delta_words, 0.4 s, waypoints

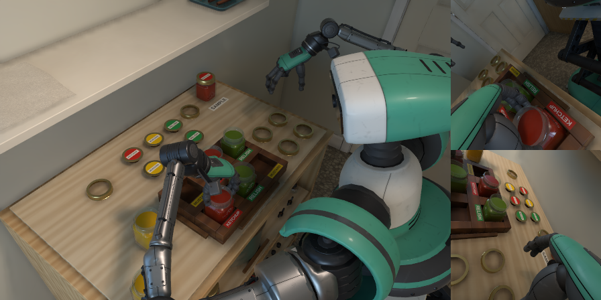R 225 625 960, 0 100 0, -99 0 -16, 89, tips 15 -6 125, 24 99 126, 6 99 126, -10 40 66, -22 39 59. L 15 696 563, -1 100 0, -79 0 -61, 59, tips 15 -9 125, 24 -82 125, 6 -83 126, -10 -43 56, -22 -42 51. Base. Camera 812, 3 69 72, 100 -4 0

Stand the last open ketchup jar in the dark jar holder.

R right 0t500500500i500500500m500500500l500500500 L up 14 near 1 open 6t500503500i500497500m500496500r500500500l501501500
